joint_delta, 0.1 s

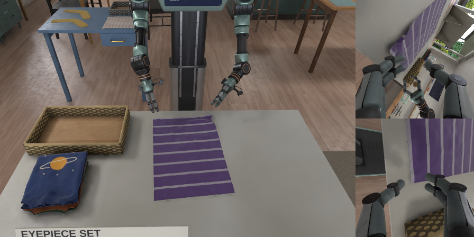R joints -53 1 110 28 -35 -24, 172 -178 61, 40 27 -88, 91 2 42, 40, tips 0 -29 146, 12 28 147, -12 28 147. L joints -50 7 87 121 -44 59, 165 133 89, 67 -62 -41, 53 2 85, 40, tips 0 29 146, 12 -28 147, -12 -28 147. Torso joints 932. Base. Camera 1183 -87 872, -75 2 -66, 2 100 0

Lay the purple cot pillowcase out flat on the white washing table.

R500503499503501500501t500499500i500501500m500501500 L500498501498501500501t500500500i500500500m500499500 B500496503
